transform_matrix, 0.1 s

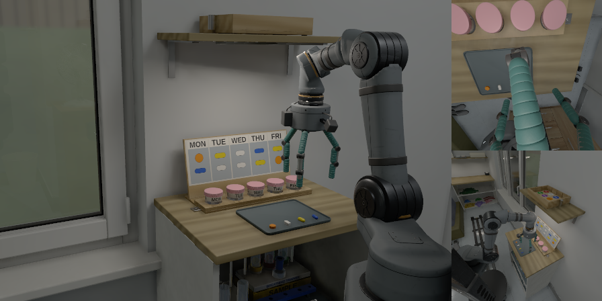R 274 -396 894, 0 0 -100, -11 -99 0, 128. Base. Camera 183 742 1253, 26 -93 -25, -96 -27 2
matrix: 0.994 -0.113 0.000 0.274 -0.113 -0.994 0.001 -0.396 0.000 -0.001 -1.000 0.894; gripper: 0.128
base: 0.000 0.000 0.000

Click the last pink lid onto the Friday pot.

done
